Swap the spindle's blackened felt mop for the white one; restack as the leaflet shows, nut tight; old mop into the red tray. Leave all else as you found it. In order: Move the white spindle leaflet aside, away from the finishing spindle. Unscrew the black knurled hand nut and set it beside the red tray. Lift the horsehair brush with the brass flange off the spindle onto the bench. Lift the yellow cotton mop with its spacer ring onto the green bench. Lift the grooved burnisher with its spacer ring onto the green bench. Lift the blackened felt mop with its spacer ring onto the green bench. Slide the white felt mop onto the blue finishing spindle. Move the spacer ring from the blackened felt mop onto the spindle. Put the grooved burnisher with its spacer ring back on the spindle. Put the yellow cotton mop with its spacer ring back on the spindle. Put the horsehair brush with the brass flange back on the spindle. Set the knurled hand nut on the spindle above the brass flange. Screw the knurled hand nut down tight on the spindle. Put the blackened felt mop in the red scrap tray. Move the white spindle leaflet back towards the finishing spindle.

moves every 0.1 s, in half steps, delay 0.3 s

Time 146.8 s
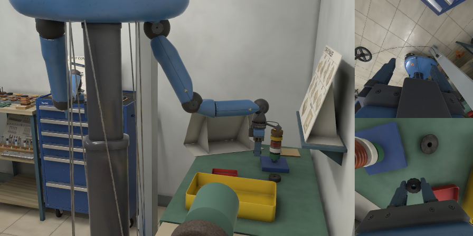C516 R600654668501600500484500401037e521593660 L361642752500600500599500513094e368598673

R540418532500494500500
R529438522500496500500
R518460515
R509482507500498500500
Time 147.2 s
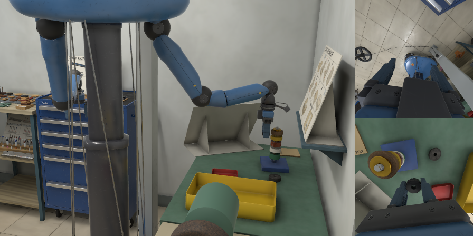C516 R610634676500600501489501401037e533586664 L361642752500600500599500513094e368598673

R504494501
hold
hold
R509500507
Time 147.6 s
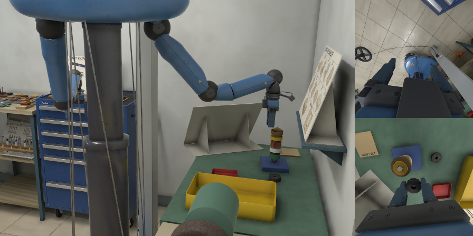C516 R613627679500600500491500400037e536583665 L361642752500600500599500513094e368598673

R522500515500498500500
R537498523500496500500
R547500529500496500500
R537504525
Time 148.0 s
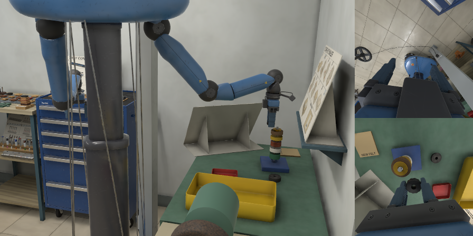C516 R615627680500600500491500400037e538581666 L361642751500600500599500513094e368598673

R522510515500498498500
R509514505
R502512500
R498510500
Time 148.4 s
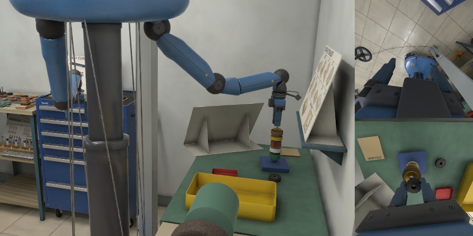C516 R623628685500600500494500400037e545573669 L361642752500600500599500513094e368598673

R500508500
hold
R500504500
hold
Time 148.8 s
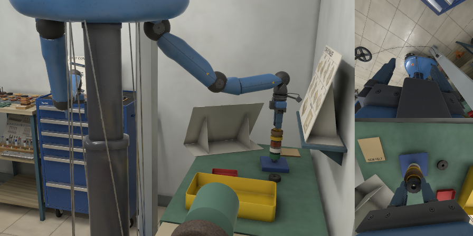C516 R624631685500600500494500400037e545573669 L361642751500600500599500513094e368598673

hold
R500504500500550500500
R500504500500598500500
R500504500500614500500
R500504500500618500500
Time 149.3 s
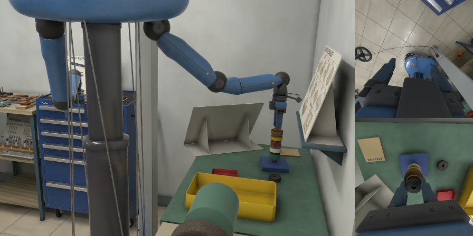C516 R624631685501600500489500401037e545573669 L361642751500600500599500513094e368598673

R500504500502618500500
R500504500502618500500
R500504500500618500500
R500504500500618500500
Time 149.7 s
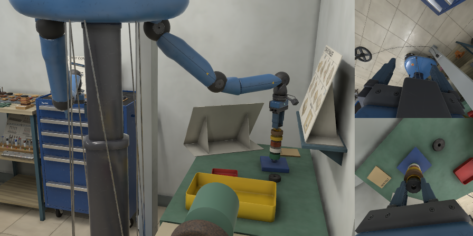C516 R624631686501600500417501444037e545573669 L361642752500600500599500513094e368598673

R500504498502618500500
R498504498502618500500
R498504498500618500500
R498504500500618500500
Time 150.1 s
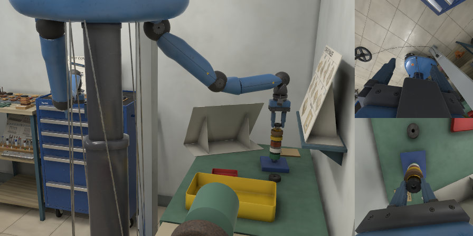C516 R624631686500600500404501528037e546573669 L361642751500600500599500513094e368598673

R498504500500618500500
R498504500500618500500
R498504500500618500500
R498504500500618500500
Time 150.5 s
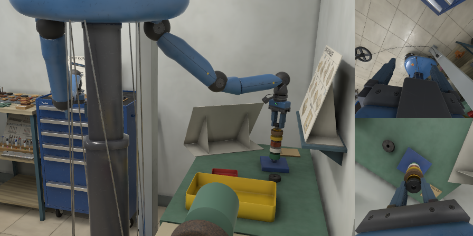C516 R624631686500600500461501592037e546572669 L361642752500600500599500513094e368598673

R498504500500618500500
R498504500500618500500
R498504500502618500500
R498504502502618500500
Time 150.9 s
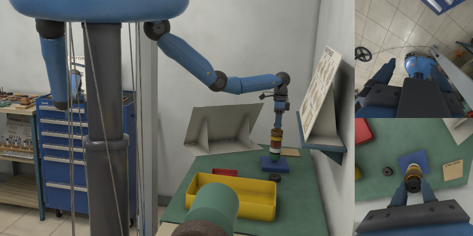C516 R624631685500600499547501588037e546572669 L361642751500600500599500513094e368598673

R498504502500618500500
R498504502500616500500
R498504502500616500500
R498504502500618500500
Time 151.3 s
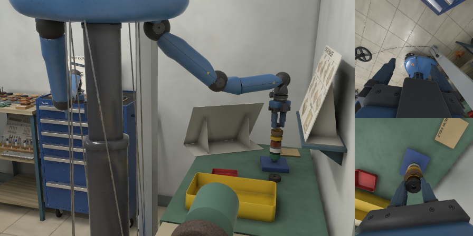C516 R624631685500600500598500519037e546572669 L361642751500600500599500513094e368598673

R498504502500618500500
R500504502500610500511
R500504502500570500500
hold
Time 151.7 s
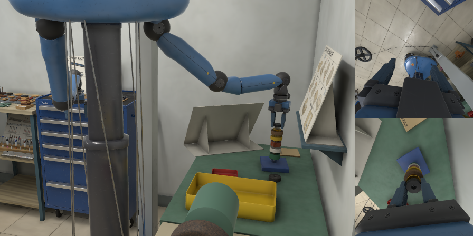C516 R624631685500600500577500437037e546572669 L361642751500600500599500513094e368598673

hold
R500500500500492500500
R498498498500452500500
R498496498500408500500
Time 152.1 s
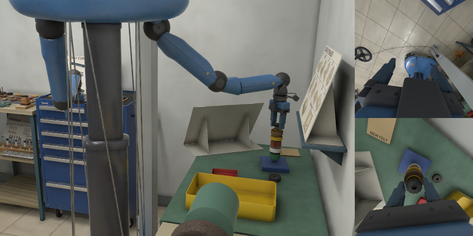C516 R624632686500600500545500411048e546573669 L361642752500600500599500513094e368598673

R500496500500388500500
R500496500500384500500
R500498500500384500500
R500498500500384500500
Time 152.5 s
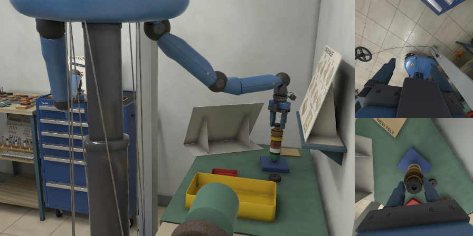C516 R624632685499600500574500433048e546573669 L361642752500600500599500513094e368598673

R500498500500384500500
R500500500500384500500
R500500500500384500500
R500500498500384500500
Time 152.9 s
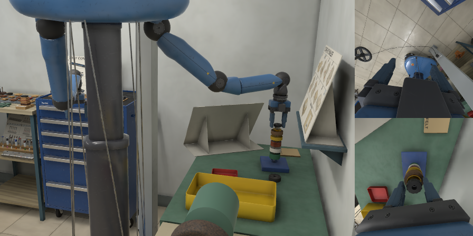C516 R624631686500600500597500525048e546573669 L361642752500600500599500513094e368598673

R500498498500384500500
R500498500500384500500
R500500500500384500500
R500500500500384500500
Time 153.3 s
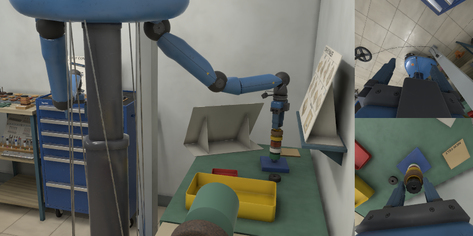C516 R624631685500600500542500591048e545573669 L361642752500600500599500513094e368598673

R500500500500384500500
R500500500500384500500
R500498500498384500500
R500498500498384500500
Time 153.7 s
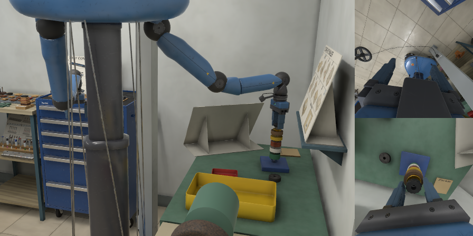C516 R624631686500600500456500590048e545573669 L361642752500600500599500513094e368598673

R498500500500384500500
R498500500500384500500
R500500498500384500500
R500500500500384500500
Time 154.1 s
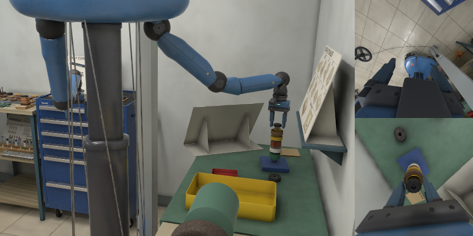C516 R624631686500600500403501523048e545573669 L361642752500600500599500513094e368598673

R500498500500384500500
R500498500500382500500
R500500500500384500500
R500500500500392500481
